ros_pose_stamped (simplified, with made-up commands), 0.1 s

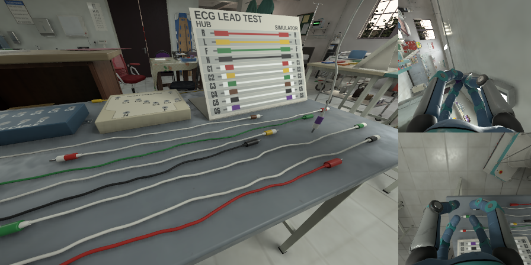R 395 -446 1021, -1 1 -100, 31 95 0, 29, tips 0 -22 123, 21 0 123, 0 21 123, -21 0 123. L 472 -227 1564, 59 -65 47, 24 70 67, 1, tips 0 2 120, 13 0 121, 0 -13 122, -6 0 122. Base. Head 8 34. Camera 164 12 1040, 82 11 -56, 14 -99 0
right_pose: {position: {x: 0.3954, y: -0.4463, z: 1.0206}, orientation: {x: -0.159, y: -0.987, z: -0.002, w: 0.005}}
right_gripper: {position: 0.0294}
right_thumb: {thumb_x: 0.0000, thumb_y: -0.0216, thumb_z: 0.1232}
right_index: {index_x: 0.0211, index_y: 0.0000, index_z: 0.1229}
right_middle: {middle_x: 0.0000, middle_y: 0.0213, middle_z: 0.1227}
right_ring: {ring_x: -0.0212, ring_y: 0.0000, ring_z: 0.1227}
left_pose: {position: {x: 0.4723, y: -0.2266, z: 1.5643}, orientation: {x: 0.387, y: 0.339, z: 0.015, w: 0.857}}
left_gripper: {position: 0.0012}
left_thumb: {thumb_x: 0.0000, thumb_y: 0.0019, thumb_z: 0.1202}
left_index: {index_x: 0.0127, index_y: 0.0000, index_z: 0.1213}
left_middle: {middle_x: 0.0000, middle_y: -0.0126, middle_z: 0.1216}
left_ring: {ring_x: -0.0061, ring_y: 0.0000, ring_z: 0.1224}
base: {forward: 0.0000, left: 0.0000, turn_left: 0.000}
head: {pan: 0.137, tilt: 0.599}

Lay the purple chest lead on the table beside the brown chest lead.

right_pose: {position: {x: 0.3955, y: -0.4461, z: 1.0207}, orientation: {x: -0.159, y: -0.987, z: -0.002, w: 0.005}}
right_gripper: {position: 0.0293}
right_thumb: {thumb_x: 0.0000, thumb_y: -0.0216, thumb_z: 0.1224}
right_index: {index_x: 0.0216, index_y: 0.0000, index_z: 0.1228}
right_middle: {middle_x: 0.0000, middle_y: 0.0216, middle_z: 0.1228}
right_ring: {ring_x: -0.0216, ring_y: 0.0000, ring_z: 0.1228}
left_pose: {position: {x: 0.4614, y: -0.2032, z: 1.5530}, orientation: {x: 0.391, y: 0.363, z: 0.006, w: 0.846}}
left_gripper: {position: 0.0000}
left_thumb: {thumb_x: 0.0000, thumb_y: -0.0142, thumb_z: 0.1081}
left_index: {index_x: -0.0124, index_y: 0.0000, index_z: 0.1032}
left_middle: {middle_x: 0.0000, middle_y: 0.0135, middle_z: 0.1025}
left_ring: {ring_x: 0.0222, ring_y: 0.0000, ring_z: 0.0983}
base: {forward: -0.0001, left: 0.0000, turn_left: 0.001}
